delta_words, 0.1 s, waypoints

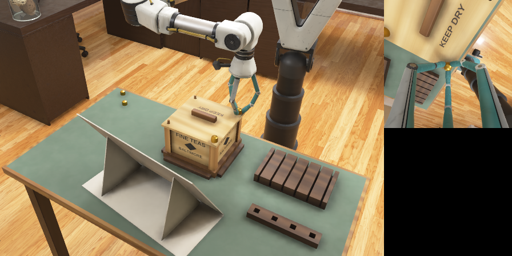R 160 737 1019, 0 100 0, 52 0 86, 15, tips 0 -14 198, 11 6 198, -12 7 198. Base. Camera 1691, 0 62 78, 100 0 0

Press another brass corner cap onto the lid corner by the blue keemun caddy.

R up 1 tipaway 0 close 3t500519493i476487489m526485488 B501500500
